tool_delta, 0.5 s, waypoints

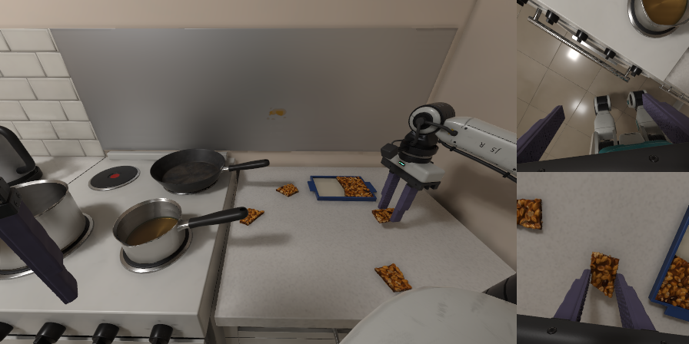R 363 390 426, 0 100 -1, -14 1 99, 40. L -257 217 76, 0 100 0, 78 0 63, 128. Base. Head -39 32. Camera 445, 0 53 85, 100 0 0

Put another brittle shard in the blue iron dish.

R522578499499500572497 L500500500 B500500500
